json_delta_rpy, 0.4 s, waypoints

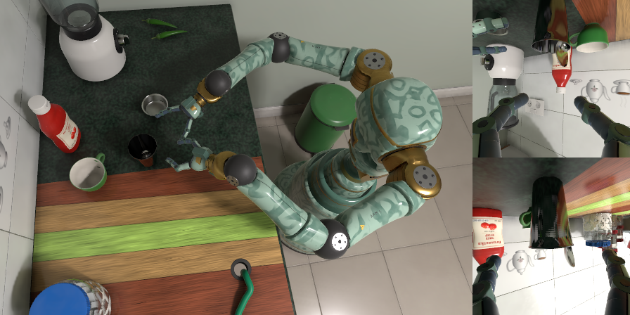R 636 -81 963, 80 49 -34, -52 85 0, 83, tips 0 -49 96, 0 49 97. L 623 24 1043, 75 -52 -41, 58 81 3, 39, tips 0 25 96, 0 -25 97. Camera 589 336 1744, -13 -37 -92, -98 16 8

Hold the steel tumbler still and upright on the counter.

{"done": true}
